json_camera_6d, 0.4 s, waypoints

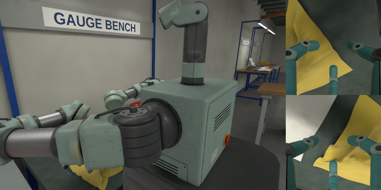R -125 250 848, 5 95 31, -66 26 -70, 61, tips 0 -39 147, 33 19 147, -33 19 146. L -251 296 678, -4 98 22, -60 15 -78, 60, tips 0 38 147, 33 -19 147, -33 -19 147. Base. Camera 1372, 0 -97 -26
{"right": {"position": [-0.125, 0.250, 0.848], "rotation": [0.748, 0.170, -0.641, -0.662, 0.261, -0.703], "gripper": 0.061, "thumb": [0.000, -0.039, 0.147], "index": [0.033, 0.019, 0.147], "middle": [-0.033, 0.019, 0.146]}, "left": {"position": [-0.251, 0.296, 0.678], "rotation": [0.797, 0.160, -0.583, -0.603, 0.151, -0.783], "gripper": 0.060, "thumb": [0.000, 0.038, 0.147], "index": [0.033, -0.019, 0.147], "middle": [-0.033, -0.019, 0.147]}, "base": [0.000, 0.000, 0.000]}

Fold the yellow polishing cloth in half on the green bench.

{"right": {"position": [-0.131, 0.255, 0.849], "rotation": [0.748, 0.171, -0.641, -0.662, 0.262, -0.702], "gripper": 0.062, "thumb": [0.000, -0.039, 0.147], "index": [0.034, 0.019, 0.147], "middle": [-0.034, 0.019, 0.147]}, "left": {"position": [-0.245, 0.301, 0.678], "rotation": [0.811, 0.152, -0.565, -0.584, 0.156, -0.796], "gripper": 0.062, "thumb": [0.000, 0.039, 0.147], "index": [0.034, -0.019, 0.147], "middle": [-0.034, -0.019, 0.147]}, "base": [0.000, 0.000, 0.000]}
